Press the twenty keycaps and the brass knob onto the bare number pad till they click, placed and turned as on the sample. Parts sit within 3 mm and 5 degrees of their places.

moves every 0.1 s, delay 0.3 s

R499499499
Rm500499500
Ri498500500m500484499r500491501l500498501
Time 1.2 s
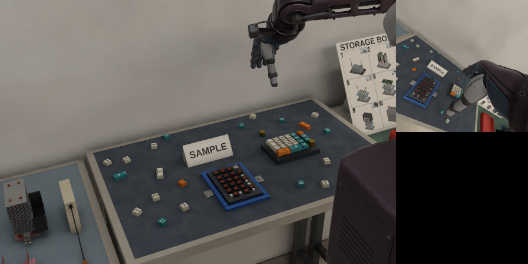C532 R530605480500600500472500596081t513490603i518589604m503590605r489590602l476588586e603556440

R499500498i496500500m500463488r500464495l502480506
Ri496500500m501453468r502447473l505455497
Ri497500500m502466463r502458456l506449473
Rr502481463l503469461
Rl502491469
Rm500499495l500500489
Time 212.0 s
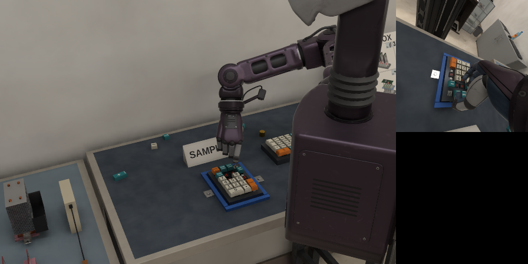C532 R517672504503599511482511402019t513517591i514562592m505536562r492534555l482533550e578606515

R505500532499549502500
R504500532500549502500
R504500531500549502500
R505500531500549503500
R505499531500549503500
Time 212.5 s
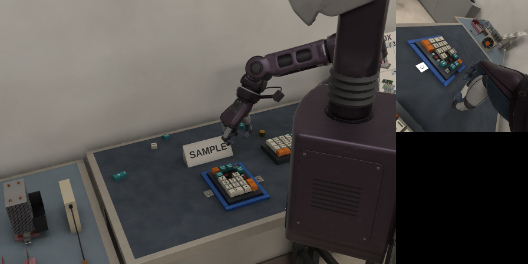C532 R520672520507600503414507450019t513517591i514562592m505536562r492534555l482533550e592604511

R504499531501549502500
R504500530502549502500
R503500531502549502500
R503500531502550502500
R503500531503549501500
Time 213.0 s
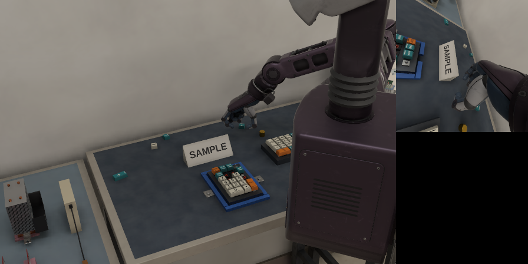C532 R522672536503600498405504532019t513517591i514562592m505536562r492534555l482533550e599601508

R504500532503550500500
R504499532504550500500e474513511
R503504530504547500500e469513512
R502511526503541499500e465512513
R501520519502532499500
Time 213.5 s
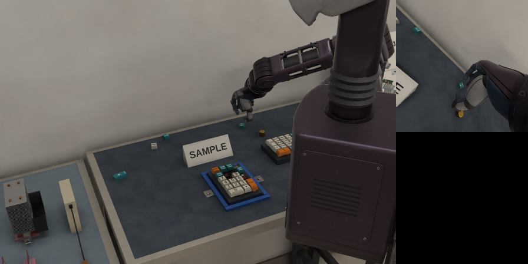C532 R524672553499600499463501593019t513517591i514562592m505536562r492534555l482533550e595602510

R500527512502521499500e469509509
R500527505501511499500e477506506
R500519502501505499500
R501510500
R500504499
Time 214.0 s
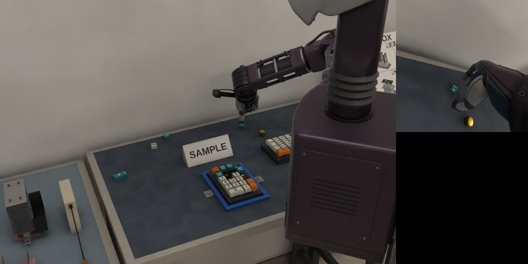C532 R526681563500600503518497598019t513517591i514562592m505536562r492534555l482533550e580608515

hold
hold
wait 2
R500505498t501511500i501489500
R500510498t500503499i500497499m500500499l501500499
R500508498t501503500i501496500m500501500l501500500
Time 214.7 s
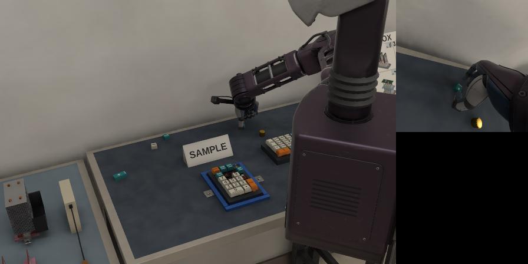C532 R526685564500600503521497598019t513517591i514562592m505536562r492534555l482533550e576609516

Rt501500500i500499500
Rt500499499i500496499m500500499r500500499l500500499
Rt500503500i500495500m500499500r500500501l499500500
Rt500504500m500500501
Rl500500501
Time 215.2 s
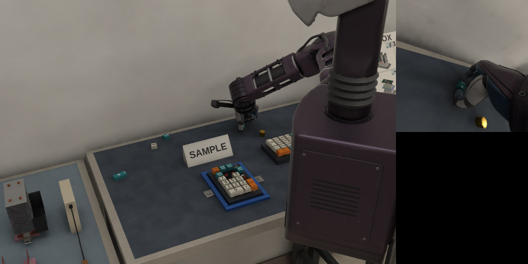C532 R526688563501600503521497598012t514522591i515556592m505537562r492534555l483533550e575610516

Rt500503500
Rt500500499i500497499m500500499r500500499l501500500
Ri501496498m500500497r500500497l500500498
R500497499t501501498i501495498
R500494500t501503499i501497499m500500497r500500497l500500498
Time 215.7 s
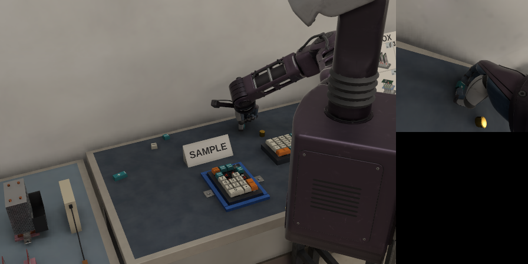C532 R526688563501600503521497598006t514526591i515552592m506537563r492534556l482533550e575610516

R499491499500499500500t500503499m500500497l501500498
R499490496500494500500r499500498
R498490491501487500500m500500498r499501498l500501498
R498493484501475500500
R496497476500463500500
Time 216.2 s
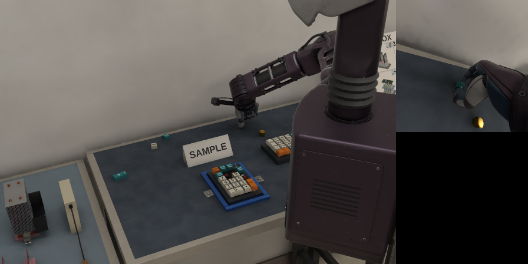C532 R526686563501600503520497598007t515525591i516551592m506537558r492534552l482533547e575609516

R496498471500455500500
R495496469500451500500
R495492468500450500500
R495488468499451500500
R495484472499456500500
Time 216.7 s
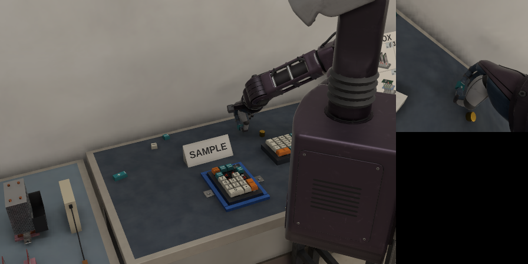C532 R524683554499600504465496594006t514525590i516551592m506537556r491535550l482534546e587606513

R495483477500462501500
R495484478500465501500
R496488478500465501500
R495491478499465500500
R495496477499463500500
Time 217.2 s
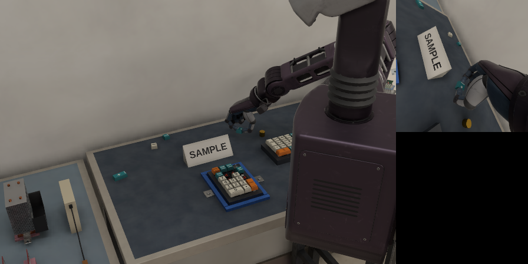C532 R522677540497600502410497544006t514525590i516551592m506537556r491535550l482534546e598602508

R493501473499458500500
R493505469499452501500
R493506468499450501500
R493505468500449500500
R493503468500449500500
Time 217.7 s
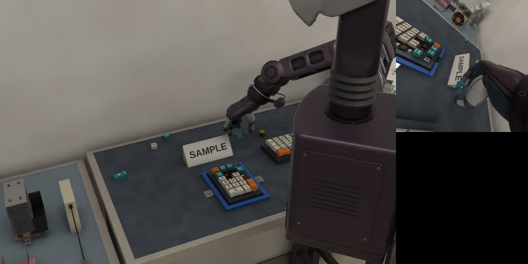C532 R520675528497600500402497480006t514525590i516551592m506537556r491535550l482534546e597602509

R494501468500449500500
R494501468500449499500
R494501469500450499500e463508509
R494501469500450499500e459505508
R494500471500454499500e462503505
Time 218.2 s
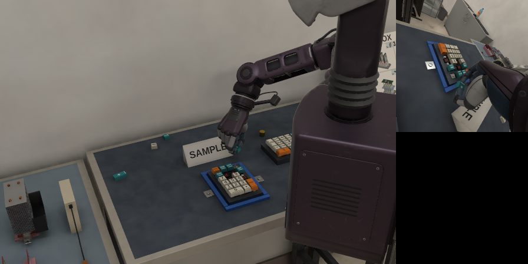C532 R517676513497600497453496412006t514525590i516551592m506537556r491535550l482534546e584606514

R495501475500461499500e464496504
R497503482500472499500e469491503
R498505490501484500500e480492501
R500506495501493500500
R501504498500498500500
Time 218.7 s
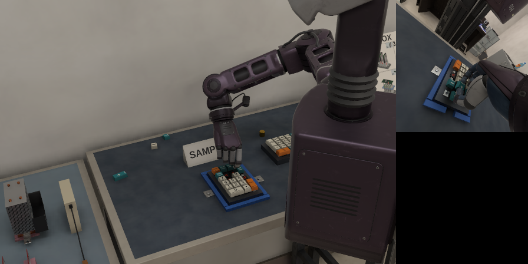C532 R515677499500600496528496404006t514525590i516551592m506537556r491535550l482534546e566608517

hold
hold
hold
hold
R500501498500502500500
R500502498500504500500
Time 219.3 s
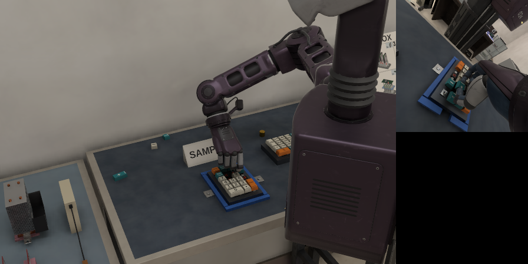C532 R514679497501600496538496407006t514525590i516550592m506537556r491535550l482534546e561607517

R500502499
R500502499
hold
hold
Rt502502499
hold
